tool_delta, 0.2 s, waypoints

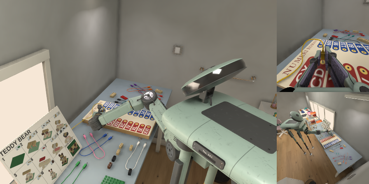R -190 887 1352, 4 26 96, 100 0 -4, 11. Base. Camera 1749, 3 47 88, 100 -7 0

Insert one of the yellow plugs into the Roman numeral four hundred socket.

R495500501500499500489 B500500500
